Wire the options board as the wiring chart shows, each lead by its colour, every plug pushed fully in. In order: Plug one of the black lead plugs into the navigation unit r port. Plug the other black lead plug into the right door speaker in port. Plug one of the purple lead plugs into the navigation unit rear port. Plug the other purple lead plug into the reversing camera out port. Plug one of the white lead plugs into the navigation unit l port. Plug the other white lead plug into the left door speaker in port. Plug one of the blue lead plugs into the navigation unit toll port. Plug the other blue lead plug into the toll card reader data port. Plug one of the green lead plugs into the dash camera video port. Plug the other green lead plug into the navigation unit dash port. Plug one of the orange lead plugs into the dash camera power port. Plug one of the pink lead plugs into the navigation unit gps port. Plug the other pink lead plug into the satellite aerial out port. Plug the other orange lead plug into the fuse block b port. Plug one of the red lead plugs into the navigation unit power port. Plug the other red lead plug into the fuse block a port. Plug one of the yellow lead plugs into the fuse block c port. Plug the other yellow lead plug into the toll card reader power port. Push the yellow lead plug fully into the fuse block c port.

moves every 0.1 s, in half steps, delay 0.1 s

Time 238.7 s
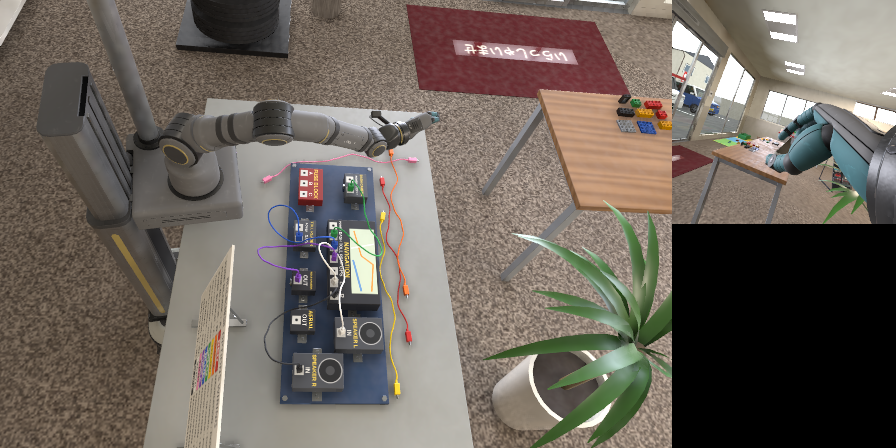C558 R596730480558556560572430496016t513520604i513559606m505537562e488686426

B529545452
R498498496 B523536461
B516526472
B509514484
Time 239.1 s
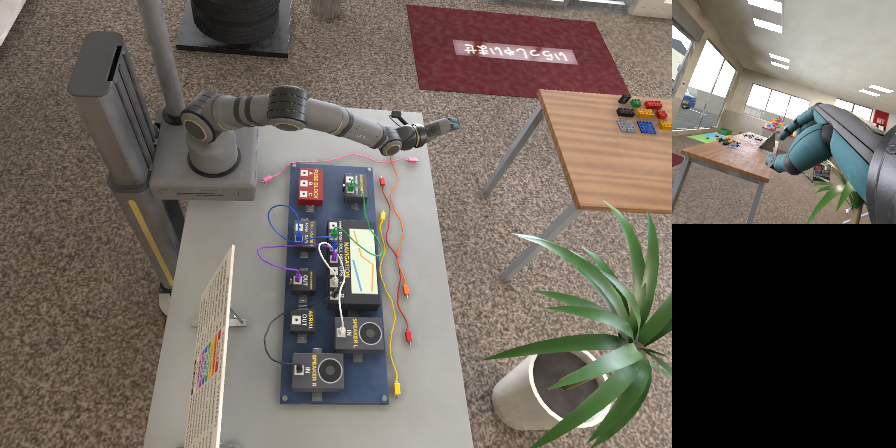C558 R610731476565556551570430486016t513520604i513559606m505537562e495686437

hold
hold
hold
hold
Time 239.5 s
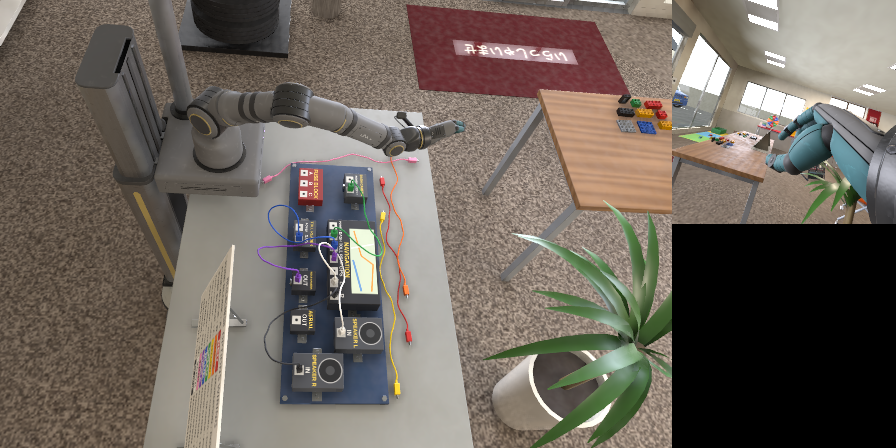C558 R613731474567556549570430484016t513520604i513559606m505537562e497686438

hold
hold
R503502501500498500500
R522518510504492500500
R543540518510482502500
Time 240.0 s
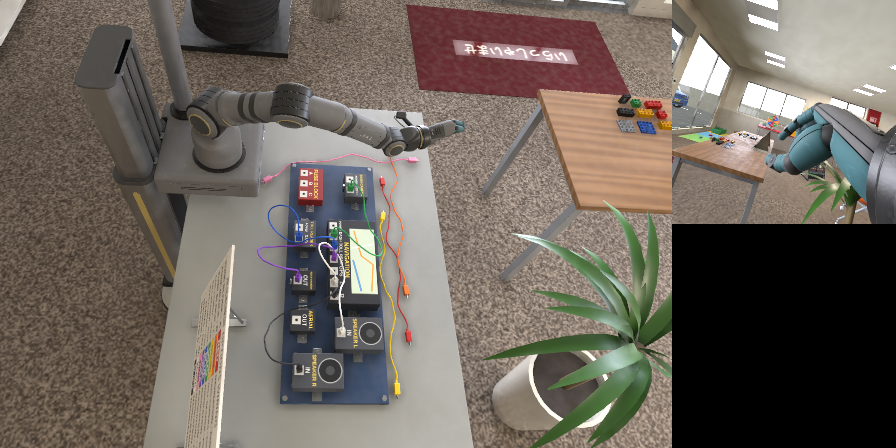C558 R612730474567556549570430484016t513520604i513559606m505537562e497686438

R557570530516472511500
R552598534519466518500
R524616535518468531500
R489626535517470543500
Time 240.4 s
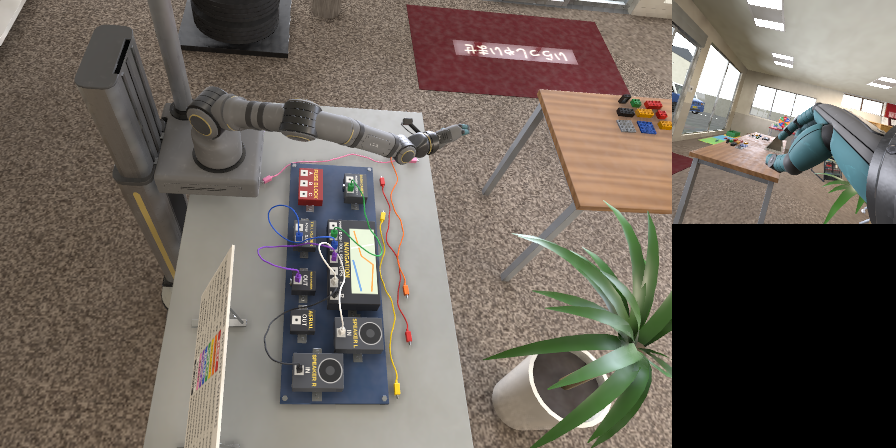C558 R619738478559554560574434488016t513520604i513559606m505537562e503699438

R452620530513476553500
R424608525511482559500
R401594518509488560500
R387584513508492558500
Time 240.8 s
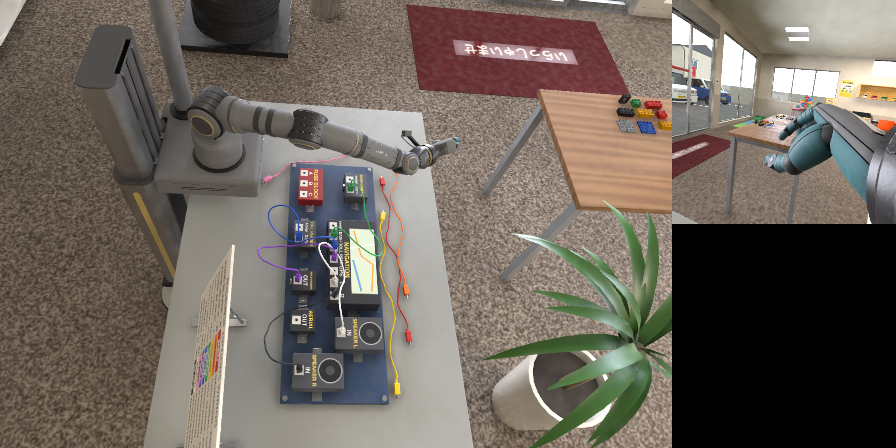C558 R615756484536560572588453495016t513520604i513559606m505537562e506707441

R379574508506496554500
R373568506505496550500
R372564502505498546500
R378562501505498541500
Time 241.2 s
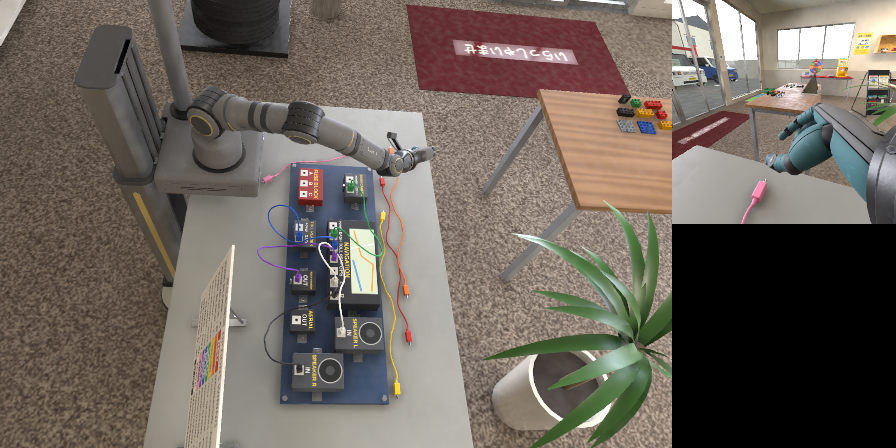C558 R597769486516564575598480496016t513520604i513559606m505537562e503698439

R406564500503500531500
R439564501503500521500e497510484
R470550500
hold
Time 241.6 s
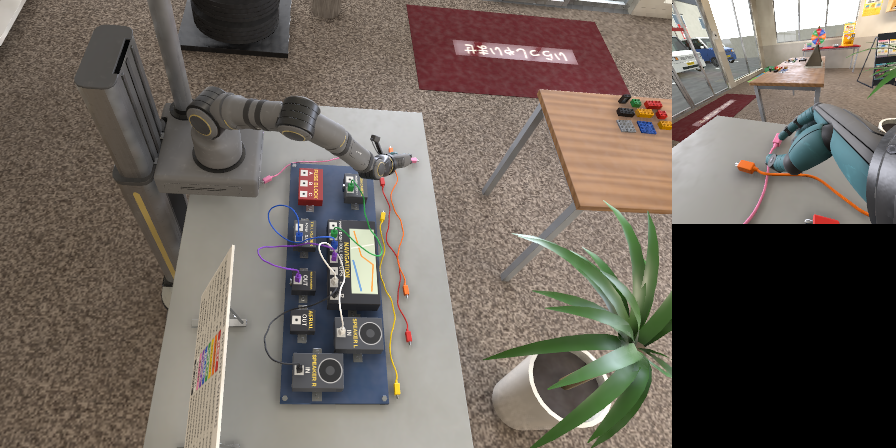C558 R581778486504564577600498496016t513520604i513559606m505537562e501694437

hold
hold
hold
hold
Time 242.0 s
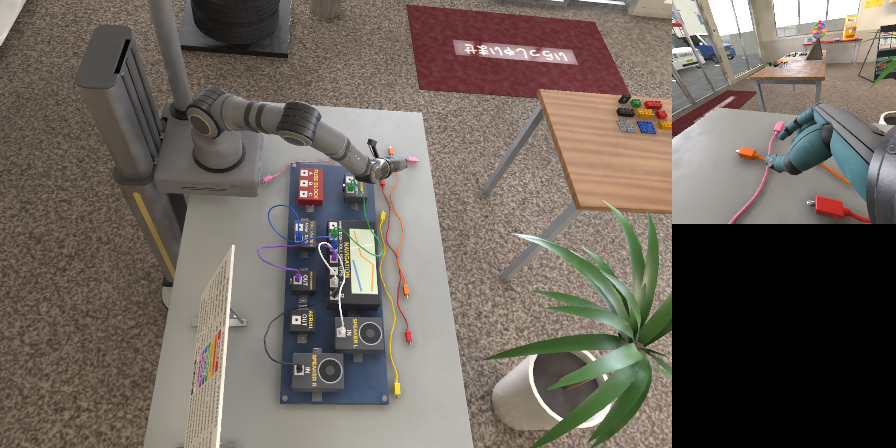C558 R580782486503564577600500496016t513520604i513559606m505537562e501697435

hold
R502510523502498499500
R502522549504494500500
R503536571506492499500
R504544577506492499500
R503546566504494500500
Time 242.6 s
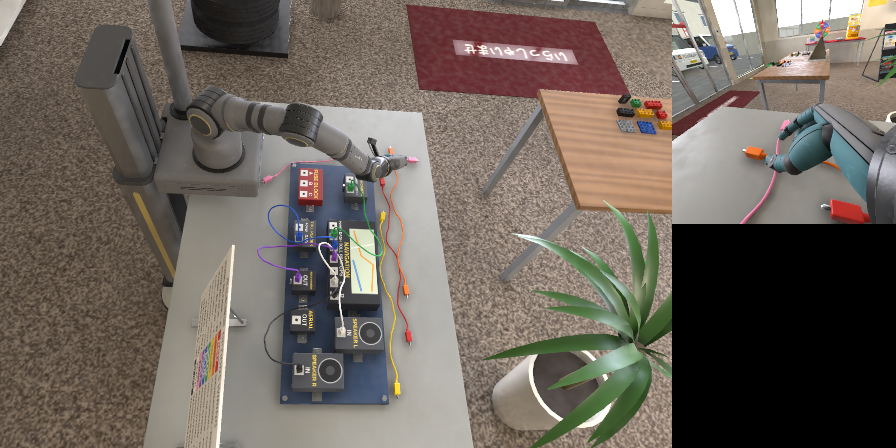C558 R580784490502563577600500498016t513520604i513559606m505537562e503700437

R502544549
R501532528
R500518515
hold
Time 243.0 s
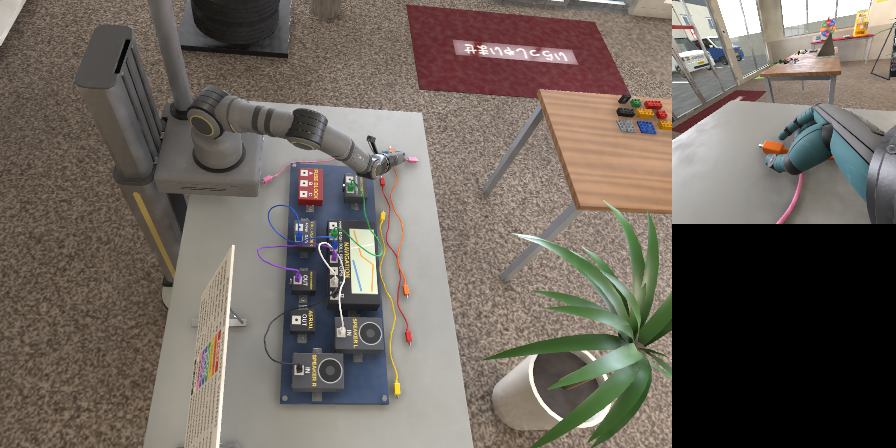C558 R580791500499561579600500501016t513520604i513559606m505537562e506707441

Rt500502501i500496500
Rt500504500i500494500
Rt500505500i500494500
Rt500505500i501494500
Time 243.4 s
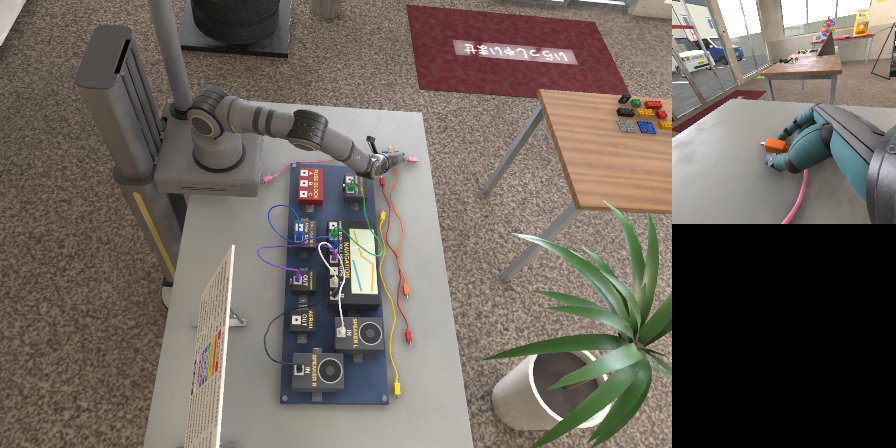C558 R580792501499561579600500501013t513521605i513556606m505537562e506707441

Rt500504500i501494500
Rt500504500i501494500
Rt499505500i500493500
Rt500506499i501493498
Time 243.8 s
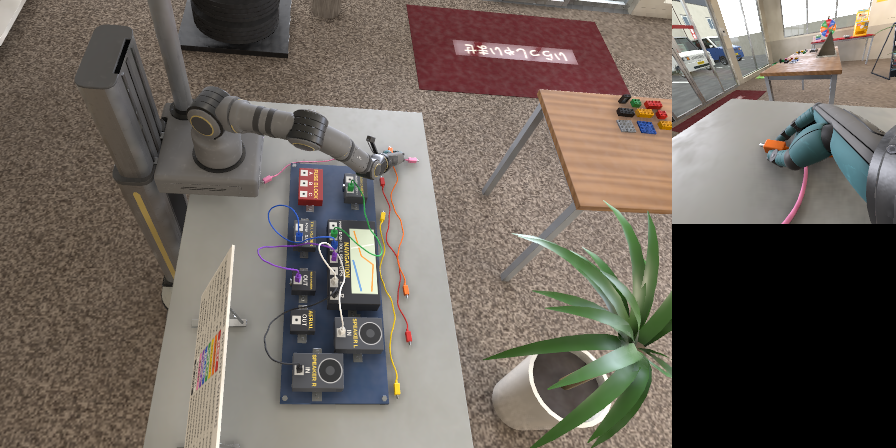C558 R580792501499561579600500501005t513526605i514550606m505537562e506707441

Rt501516495i503484493m501500498
Rt503525489i505476487m501500497
Rt503527487i504475486
Rt503528487i504473486m500500497
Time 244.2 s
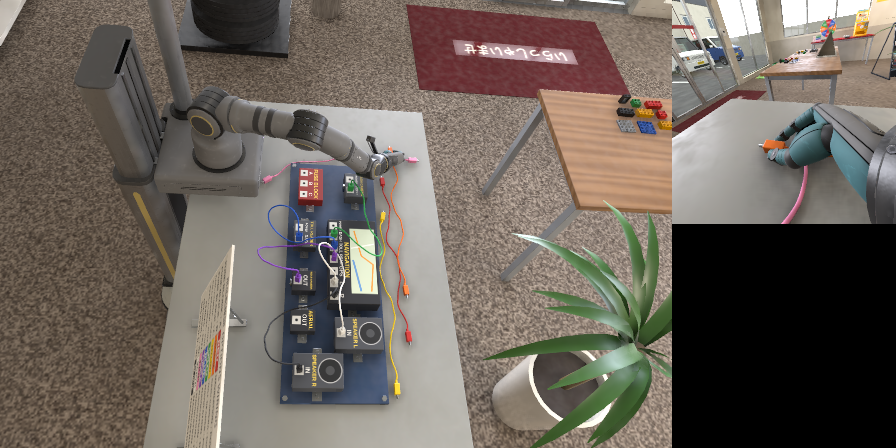C558 R580792501499561579600500501003t513527605i515548606m505537561e506707441

Rt502521492i503480491
Rt501513496i502487495m500500497
Ri502486495
Rm500500497
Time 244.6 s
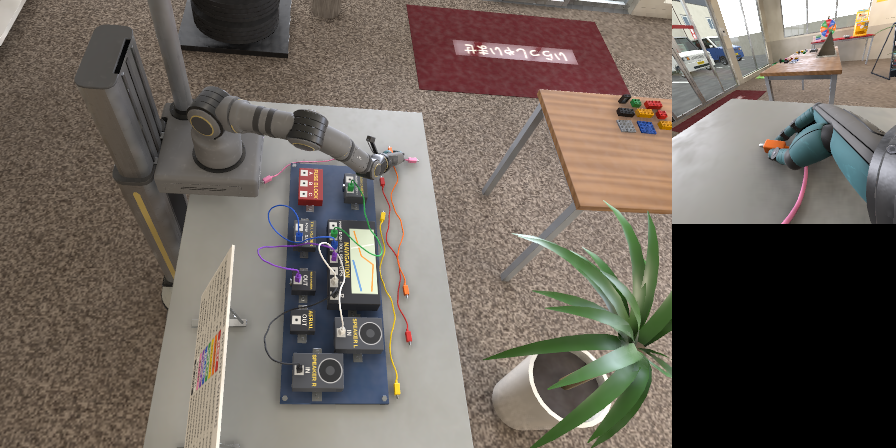C558 R580792501499561579600500501003t513528604i514548606m506537558e506707441

hold
R501496502
R499476513t502514496m500500498
R500456529
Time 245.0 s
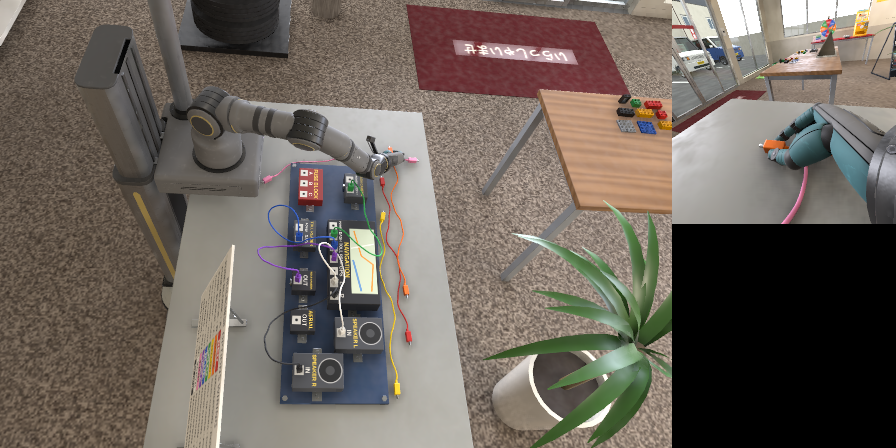C558 R580792501499561579600500501003t513527605i515548606m506537555e506707441

R499444551
R500444568
R500454583
R499462592
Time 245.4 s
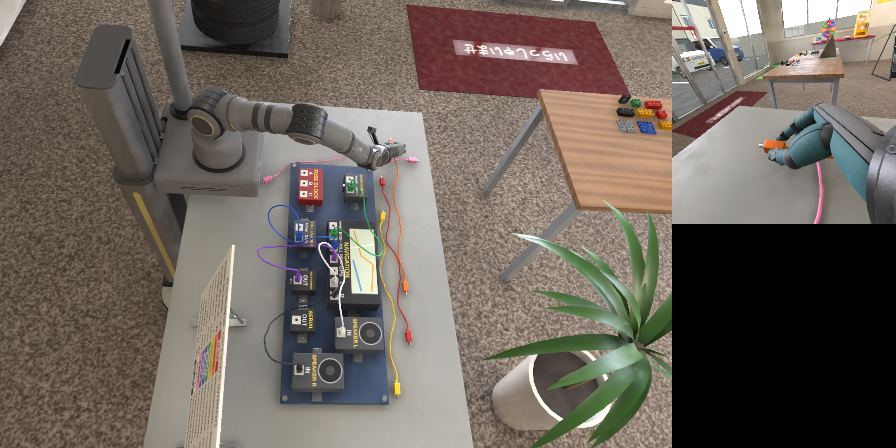C558 R580785507499561579600500501003t513527605i515548606m506537553e506703443

R499468597
R500470598
R500472598
R501470596
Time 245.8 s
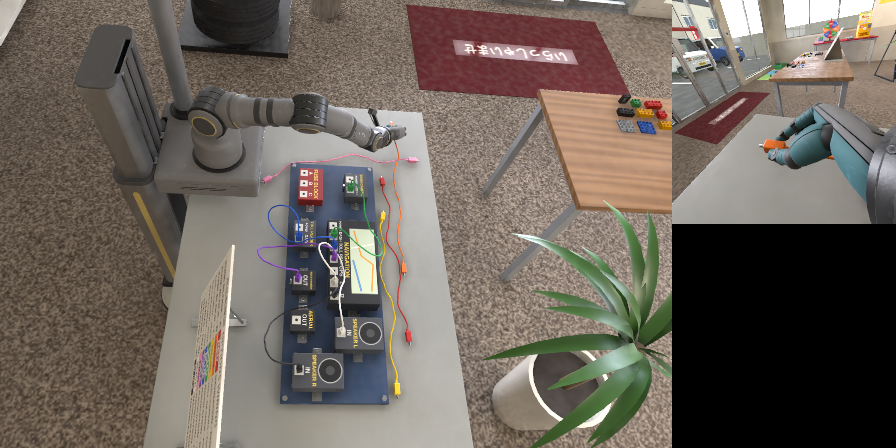C558 R581780521499561579600500501003t513527605i515548606m506537553e507701450

R500460585
R500444570
R499426542499500498500
R494414516496496495500
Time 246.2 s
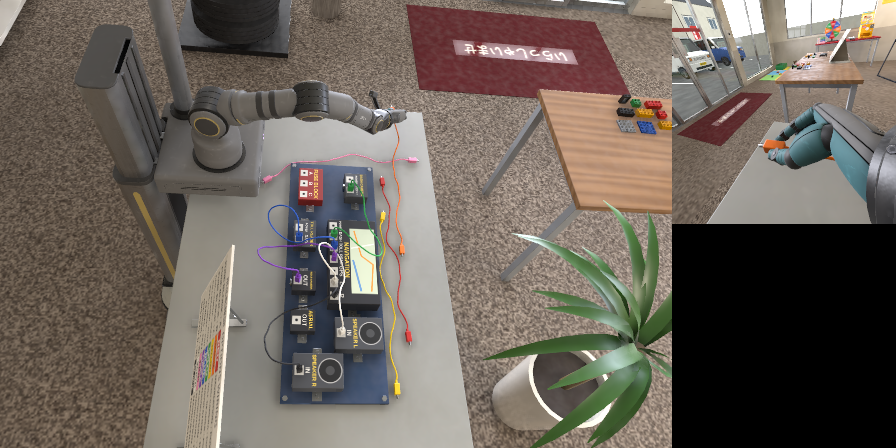C558 R581775534499561579600500501003t513527605i515548606m506537553e507699458

R485422480485488485500t503514496m500501499
R474440450472478475500t503515495i501485494
R462464429461470467500t504518493i502482492
R456480421455464463500t503521492i503480491
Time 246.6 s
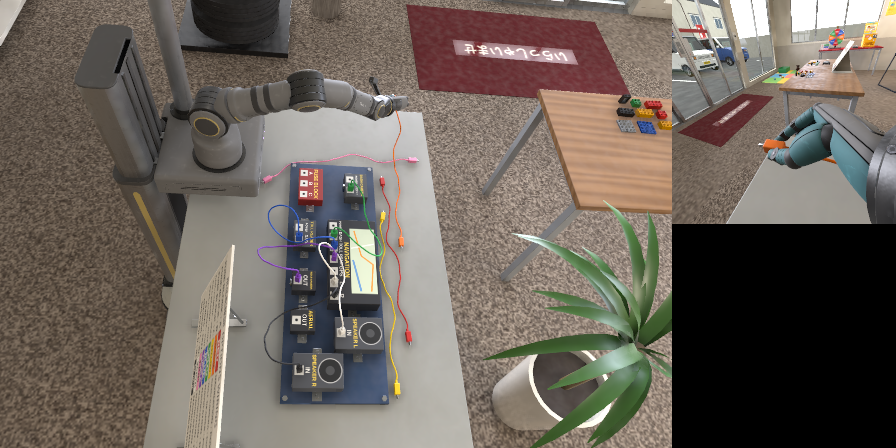C558 R580765535499564577600497504003t513527605i515548606m506538553e504690457

R454490415452462460500t503523491i505478490
R453496414452460460500t502525489i505475488
R451498410452460460500t503527488i506473486
R450498411454460459500t502527488
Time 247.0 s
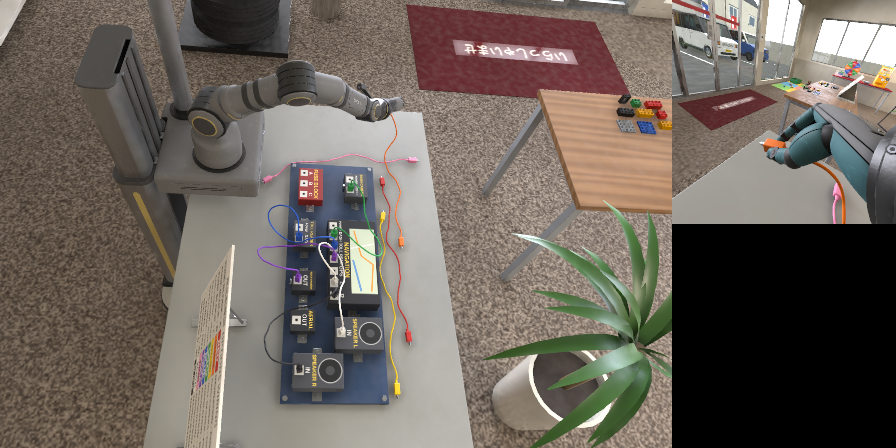C558 R573762522502582558594479526003t515528605i513548606m506538552e498681452

R450498411454460459500
R449498409454458459500
R449500409454458459500
R449500409454458461500
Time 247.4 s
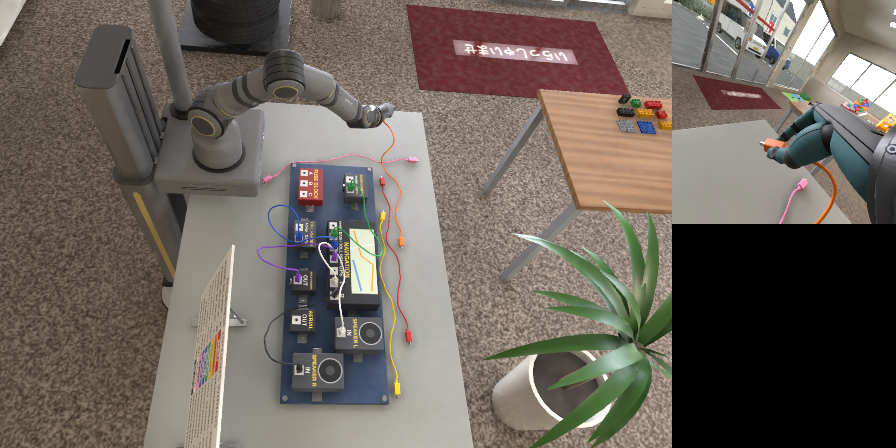C558 R566762508511592538581470551003t515528605i513548606m506538552e490673450

R446500408454458461500
R446500408453458462500
R444500404452458460500
R446500403452458460500
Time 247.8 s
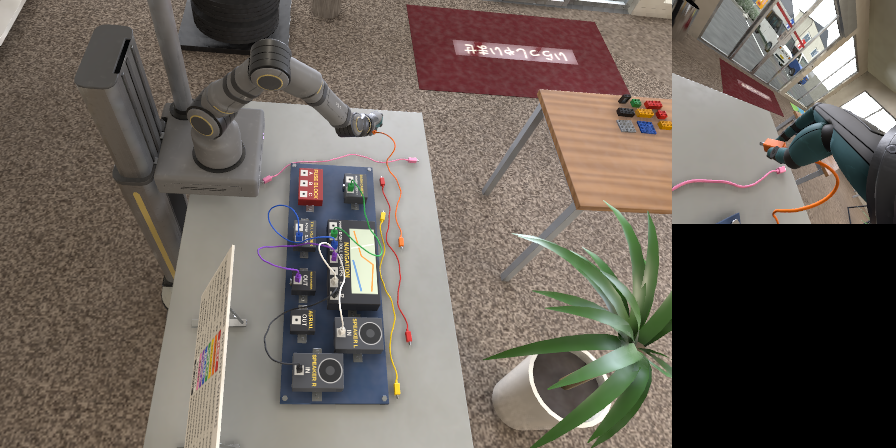C558 R559762494524595519561470573003t515528605i513548606m506538552e483667449

R445502400454460459500
R444502398453460462500
R441502397453460462500
R444506398453462462500
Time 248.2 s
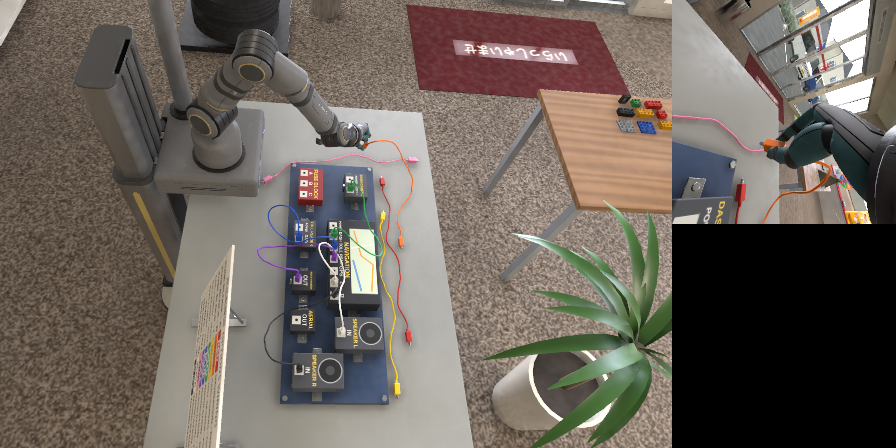C558 R551762479542591503538480590003t515528605i513548606m506538552e475662448

R452522412459468468500t501527488
R463540431469476474500
R476556456480486485500t500524490i505475488
R488560477t499516494i503482493
